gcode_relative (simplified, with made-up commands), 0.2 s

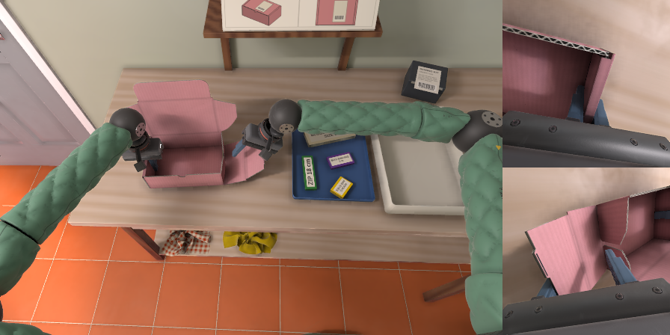R 763 23 48, 16 52 -84, 25 80 54, 62. L 844 311 19, 0 0 -100, 29 96 0, 9. Base. Camera 245 154 856, 50 -14 -86, -33 -94 -3

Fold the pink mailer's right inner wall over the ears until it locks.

T1 G91 G1 X2.2 Y7.3 Z12.7 A-2.0 B0.4 C0.0 S61.9
T2 G91 G1 X0.4 Y0.1 Z-0.5 A0.0 B0.0 C0.0 S6.0
